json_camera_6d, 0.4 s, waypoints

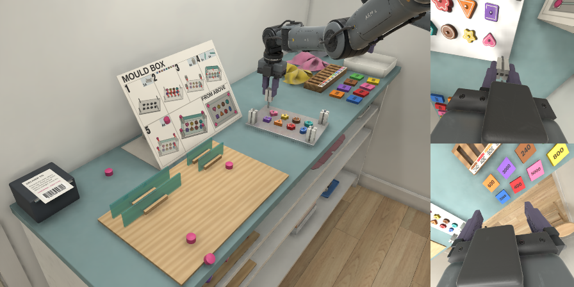R 562 -361 1342, -1 82 57, 93 -21 31, 94. L 206 -196 1303, 0 83 56, -84 -30 45, 26. Base. Camera 655, 1 -82 -57
{"right": {"position": [0.562, -0.361, 1.342], "rotation": [-0.373, -0.526, 0.764, 0.928, -0.206, 0.311], "gripper": 0.094}, "left": {"position": [0.206, -0.196, 1.303], "rotation": [-0.537, 0.471, -0.699, -0.843, -0.300, 0.446], "gripper": 0.026}, "base": [0.000, 0.000, 0.000]}

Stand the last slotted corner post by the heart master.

{"right": {"position": [0.562, -0.361, 1.343], "rotation": [-0.373, -0.526, 0.764, 0.928, -0.206, 0.311], "gripper": 0.094}, "left": {"position": [0.206, -0.172, 1.319], "rotation": [-0.537, 0.473, -0.699, -0.844, -0.301, 0.445], "gripper": 0.001}, "base": [0.000, 0.000, 0.000]}
